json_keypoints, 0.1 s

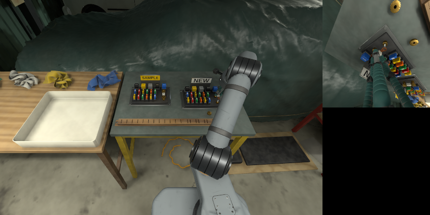R 731 -196 83, 37 1 -93, -93 -1 -37, 19. Base. Head 0 49. Camera 18 169 755, 66 0 -75, 0 -100 0
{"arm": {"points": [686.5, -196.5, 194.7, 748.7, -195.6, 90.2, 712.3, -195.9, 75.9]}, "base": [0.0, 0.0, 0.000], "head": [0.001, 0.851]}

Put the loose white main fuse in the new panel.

{"arm": {"points": [686.0, -194.0, 192.7, 745.9, -195.5, 87.3, 714.1, -196.0, 74.8]}}
